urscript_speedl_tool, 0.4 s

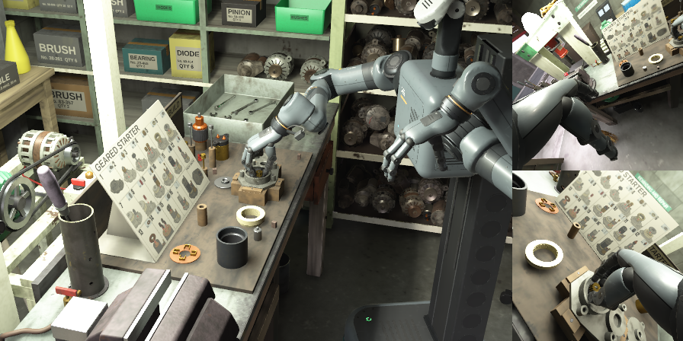R 4 948 1667, -3 100 3, -100 -3 -9, 20, tips 17 28 124, 25 65 125, 6 65 125, -13 42 59. L 330 672 1193, 0 100 -1, 100 0 8, 96, tips 17 13 122, 29 -106 123, 6 -107 125, -18 -107 121. Base. Camera 1848, 0 49 87, 100 1 0

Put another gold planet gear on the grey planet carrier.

speedl(in_tool([-0.001, 0.000, -0.040, 0.00, 0.00, 0.00]), a=5) # right
rq_move(200) # right
set_thumb([0.000, 0.002, -0.003]) # right
set_index([0.000, 0.000, 0.000]) # right
set_middle([0.000, 0.003, -0.003]) # right
set_ring([0.001, -0.002, 0.007]) # right
speedl(in_tool([0.000, 0.000, 0.000, 0.00, 0.00, 0.00]), a=5) # left
rq_move(0) # left
set_thumb([0.000, 0.000, 0.000]) # left
set_index([0.000, 0.000, 0.000]) # left
set_middle([0.000, 0.000, 0.000]) # left
set_ring([0.000, 0.000, 0.000]) # left
set_base([0.000, 0.000, 0.000])
